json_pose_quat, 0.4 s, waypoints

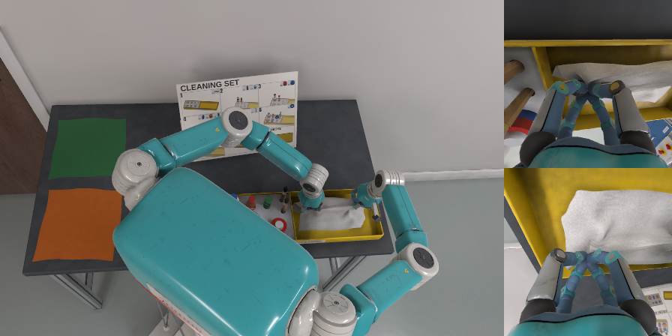R 546 -194 859, 1 19 -98, 5 98 19, 0, tips 0 -9 120, 6 0 118, 0 4 118, -7 0 119. L 431 -71 858, 10 -10 -99, 99 -6 10, 3, tips 0 9 120, 10 0 120, 0 -8 120, -5 0 118. Base. Camera -219 -175 2167, 43 23 -87, 59 -80 8
{"right": {"position": [0.546, -0.194, 0.859], "rotation": [0.002, 0.026, 0.995, 0.097], "gripper": 0.000, "thumb": [0.000, -0.009, 0.120], "index": [0.006, 0.000, 0.118], "middle": [0.000, 0.004, 0.118], "ring": [-0.007, 0.000, 0.119]}, "left": {"position": [0.431, -0.071, 0.858], "rotation": [0.069, 0.727, 0.684, 0.002], "gripper": 0.003, "thumb": [0.000, 0.009, 0.120], "index": [0.010, 0.000, 0.120], "middle": [0.000, -0.008, 0.120], "ring": [-0.005, 0.000, 0.118]}, "base": [0.000, 0.000, 0.000]}

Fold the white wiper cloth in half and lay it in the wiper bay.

{"right": {"position": [0.561, -0.182, 0.838], "rotation": [0.014, 0.024, 0.994, 0.108], "thumb": [0.000, 0.017, 0.099], "index": [-0.026, 0.000, 0.086], "middle": [0.000, -0.025, 0.087], "ring": [0.027, 0.000, 0.085]}, "left": {"position": [0.446, -0.059, 0.836], "rotation": [0.071, 0.728, 0.680, 0.053], "gripper": 0.000, "thumb": [0.000, -0.005, 0.110], "index": [-0.015, 0.000, 0.104], "middle": [0.000, 0.014, 0.103], "ring": [0.014, 0.000, 0.104]}}
